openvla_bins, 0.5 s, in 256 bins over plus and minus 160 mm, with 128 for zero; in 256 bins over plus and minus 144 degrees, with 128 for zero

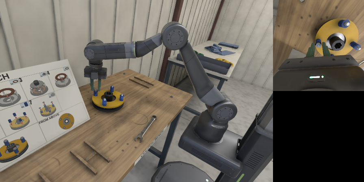R -226 -14 882, -13 86 49, 99 9 10, 25. Base. Camera 536, 13 -86 -49

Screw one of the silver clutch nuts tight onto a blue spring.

128 128 128 132 104 114 0 128 128 128
